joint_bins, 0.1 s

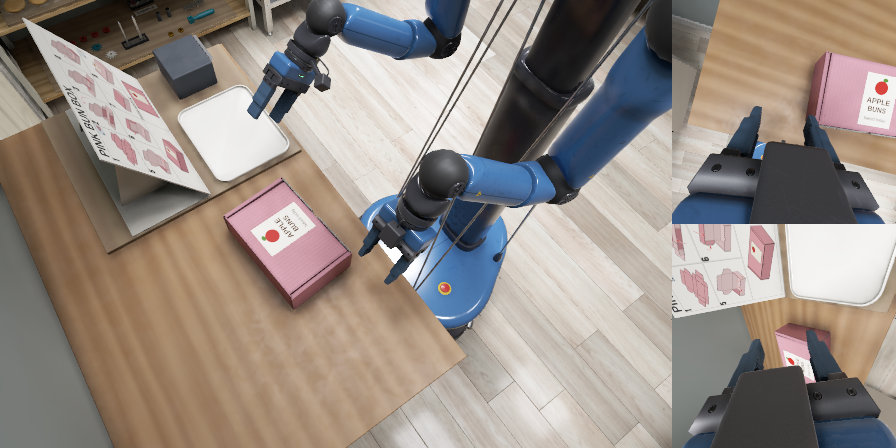R joints 9 -11 135 11 -79 77, 489 -239 1091, 71 8 -70, -69 -8 -72, 60. L joints -14 -2 128 -9 -100 17, 479 153 1061, 47 5 -88, 11 -99 0, 60. Torso joints 801. Base. Camera 743 372 1866, -27 -36 -89, -83 56 2

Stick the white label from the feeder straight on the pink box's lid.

done
